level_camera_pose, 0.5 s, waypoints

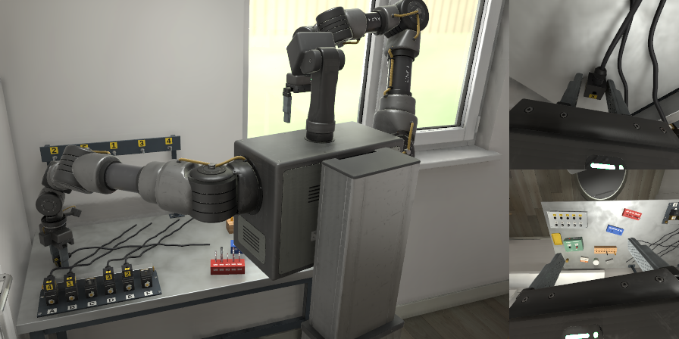R 149 329 1246, 0 100 0, -85 0 -52, 110. L -580 791 1187, 0 100 -1, 78 0 -62, 40. Base. Camera 806, 1 37 93, 100 -2 0
R537582561500600500415500448110 L355698547500600499578500438040 B500500500

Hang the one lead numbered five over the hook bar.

L361680548500600499589500454040
